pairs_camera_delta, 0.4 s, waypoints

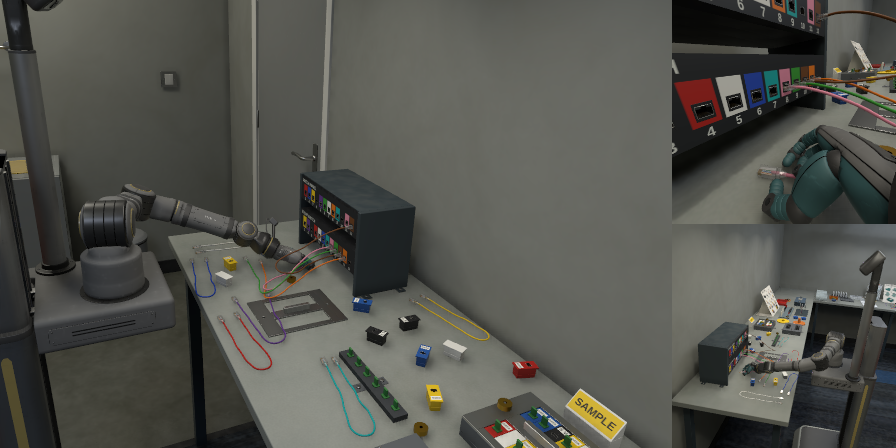R -84 124 1618, 55 42 72, 70 25 -67, 10, tips 15 23 91, 15 55 92, 6 37 62. Base. Camera 706, 5 -93 -36

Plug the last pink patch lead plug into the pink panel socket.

position x=+0 y=-3 z=-1 grip=+8 thumb thumb_x=-1 thumb_y=-7 thumb_z=+0 index index_x=-1 index_y=+7 index_z=+0 middle middle_x=-1 middle_y=+0 middle_z=+1 | base forward=+0 left=+0 turn_left=+0.0
